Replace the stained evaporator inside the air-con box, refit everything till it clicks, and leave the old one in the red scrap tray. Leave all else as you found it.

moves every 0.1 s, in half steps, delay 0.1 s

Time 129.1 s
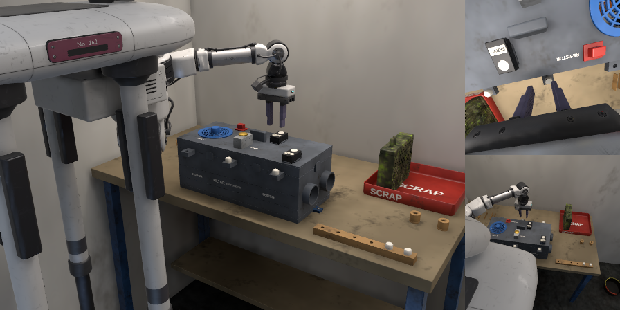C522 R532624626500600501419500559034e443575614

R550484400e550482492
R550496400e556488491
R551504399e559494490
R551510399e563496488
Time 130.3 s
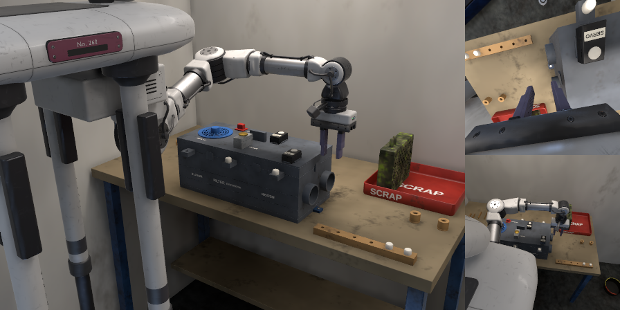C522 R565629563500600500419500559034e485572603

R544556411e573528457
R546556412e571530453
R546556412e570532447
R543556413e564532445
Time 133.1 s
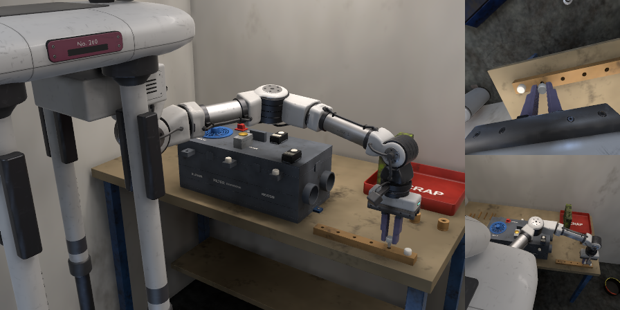C522 R592662514501600500419501559016e523592570

R460448528
R442446542
R430444553e447460567
R423444555e435454569
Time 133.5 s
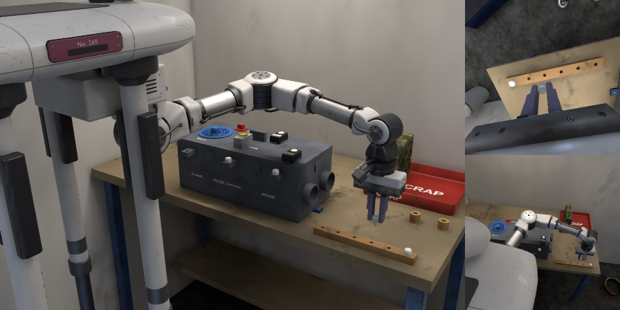C522 R582650520501600500419501559016e517584579

R421444559e429458567
R420442560e424464564
R420442560e421464559
R419442558e417466554
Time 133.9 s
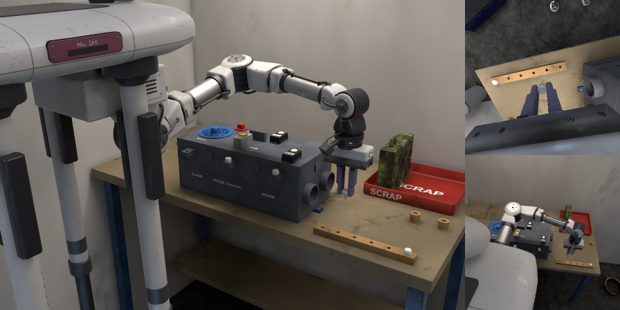C522 R565638532501600500419501559016e502575593

R421442559e413468548
R421444559
R420446560
R417452561
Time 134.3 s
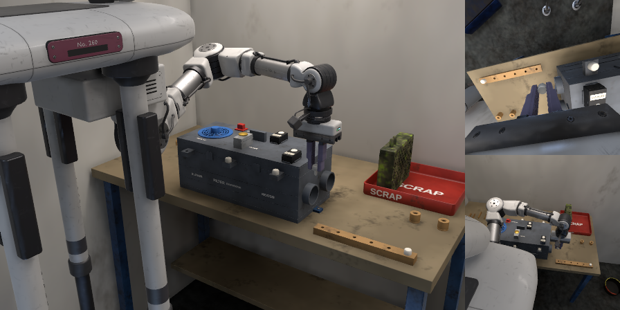C522 R548626544501600500419501559016e483569603

R413468563e391492535
R410484566e383500532
R409496568e380510527
R408504569
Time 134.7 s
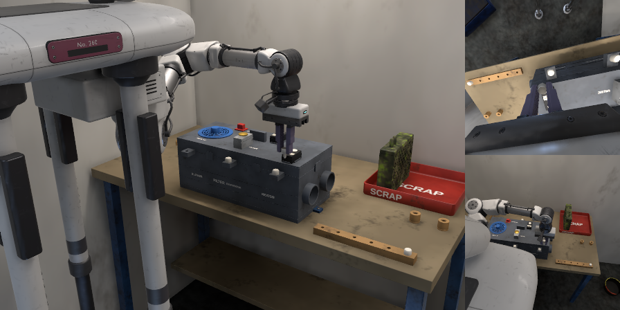C522 R526620559501600500419501559016e453568612

R407508568
R408508567
R408508567
R409508568e374532480
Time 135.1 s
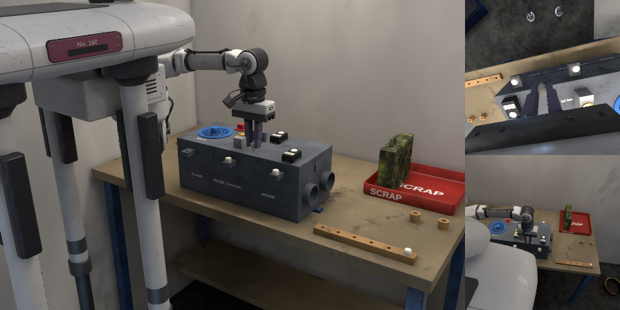C522 R509622572501600500419501559016e432574613

R409508568
R409508568e375514454
R409508568e377502441
R408508567e386508435
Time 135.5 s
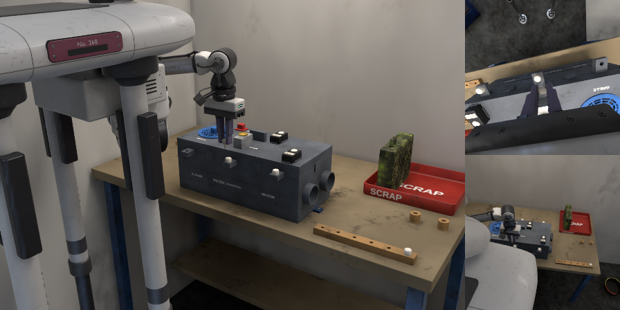C522 R489623586501600500419500559016e405580606

R408508567e395500427
R412508565e409500427
R422510557e430514440
R436514548e451522455
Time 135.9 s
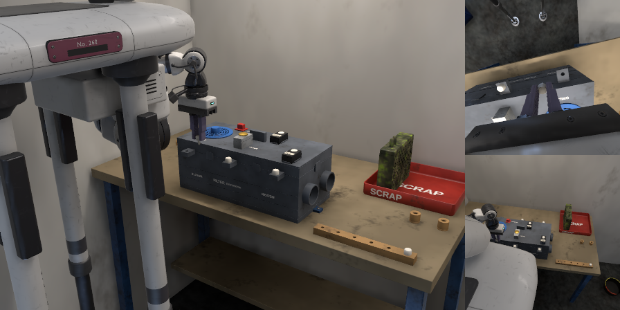C522 R469625599501600500419500559016e382581591

R457524533
R477530518
R490522507
hold
